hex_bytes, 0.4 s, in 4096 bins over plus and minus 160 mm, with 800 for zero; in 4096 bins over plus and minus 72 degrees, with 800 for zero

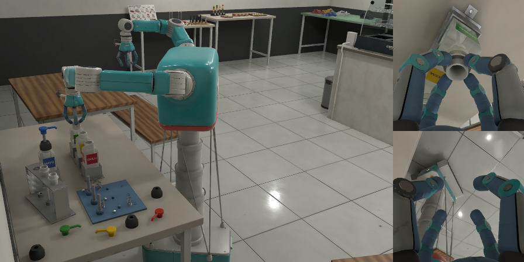R -378 528 2192, 1 100 0, 96 -1 28, 49, tips 0 -31 123, 31 0 123, 0 31 123, -31 0 123. L -527 657 1633, 0 100 -1, -29 1 96, 25, tips 0 17 123, 20 0 124, 0 -21 123, -18 0 123. Base. Camera 825, 1 39 92, 100 -2 0

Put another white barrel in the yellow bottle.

8008008008008008009CD80080080080080080080080080080080080084273E62A800800800B798008477F18208007F28007E17FF7DB8007FE800800800
